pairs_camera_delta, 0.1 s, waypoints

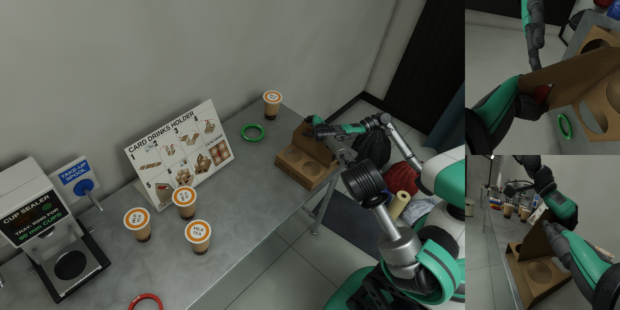R 443 -27 1480, -48 79 38, -87 -35 -36, 30, tips 56 104 74, 27 143 97, 5 153 102, -17 145 98, -40 123 85. L 308 -95 1472, -51 13 85, -65 59 -48, 0, tips 15 -39 124, 22 -51 124, 5 -53 124, -12 -54 120, -27 -55 109. Base. Camera 1233, 1 -65 -76

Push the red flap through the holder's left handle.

R: position x=-19 y=+12 z=-9 rotation rx=+0.0 ry=+0.0 rz=+0.0 grip=-1 index index_x=+0 index_y=+0 index_z=+0 middle middle_x=-1 middle_y=+0 middle_z=+0 ring ring_x=+0 ring_y=+0 ring_z=+0 little little_x=+0 little_y=+0 little_z=+0 | L: position x=+0 y=+0 z=+0 rotation rx=+0.1 ry=+0.0 rz=+0.0 thumb thumb_x=+7 thumb_y=-35 thumb_z=-18 index index_x=-2 index_y=+20 index_z=-12 middle middle_x=+0 middle_y=+6 middle_z=-3 ring ring_x=+1 ring_y=+3 ring_z=-2 little little_x=+0 little_y=-1 little_z=+0 | base forward=+0 left=+0 turn_left=+0.0
